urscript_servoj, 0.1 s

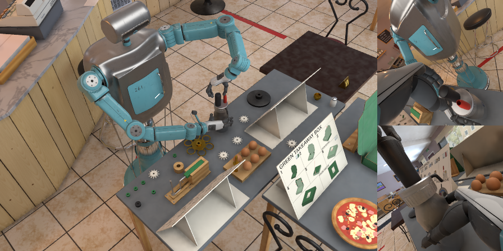R joints 44 -6 -75 55 118 -15 -7, 402 253 88, -39 85 -35, 91 42 1, 96, tips 15 -9 124, 21 103 125, 4 103 125. L joints 104 52 -103 93 133 -88 -97, 394 241 264, 0 0 -100, 70 72 0, 44, tips 15 -17 124, 21 -76 126, 4 -76 125. Torso joints 401. Base. Camera 1312 -735 1486, -52 43 -73, 70 71 -7
servoj([0.7628, -0.0967, -1.3055, 0.9679, 2.0652, -0.2656, -0.1214]) # right
rq_move(0) # right
set_thumb([0.015, -0.009, 0.124]) # right
set_index([0.021, 0.103, 0.125]) # right
set_middle([0.004, 0.103, 0.125]) # right
servoj([1.8101, 0.9135, -1.7939, 1.6315, 2.3177, -1.5401, -1.6846]) # left
rq_move(139) # left
set_thumb([0.015, -0.017, 0.124]) # left
set_index([0.021, -0.076, 0.126]) # left
set_middle([0.004, -0.076, 0.125]) # left
set_torso([0.401])
set_base([0.000, 0.000, 0.0000])

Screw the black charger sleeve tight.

servoj([0.8051, -0.0060, -1.3396, 1.0628, 2.0759, -0.2594, -0.0577]) # right
set_thumb([0.016, -0.010, 0.124]) # right
set_index([0.021, 0.104, 0.125]) # right
set_middle([0.004, 0.102, 0.125]) # right
servoj([1.8543, 0.9224, -1.7640, 1.6319, 2.3472, -1.5797, -1.6300]) # left
rq_move(140) # left
set_thumb([0.016, -0.017, 0.124]) # left
set_index([0.021, -0.077, 0.126]) # left
